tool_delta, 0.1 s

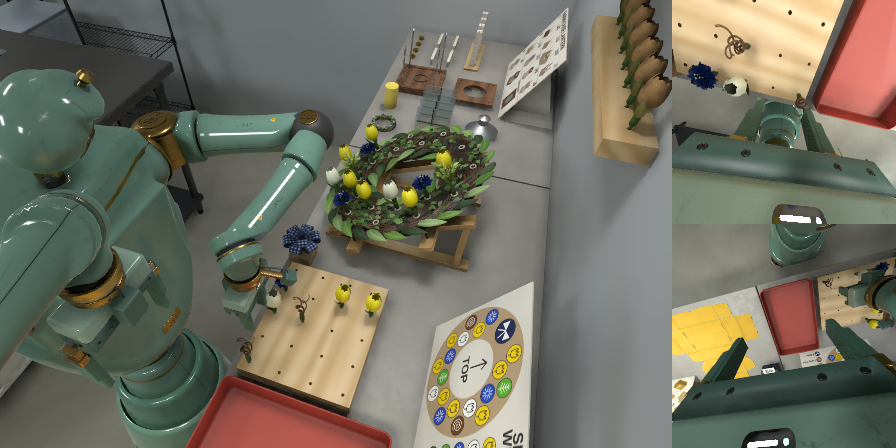R -273 539 285, 0 100 0, 35 0 94, 110. L -177 816 486, 1 100 -1, -31 0 -95, 52. Base. Camera 971, -1 75 67, 100 1 0

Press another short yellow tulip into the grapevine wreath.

R500500500 L490526517500499503500
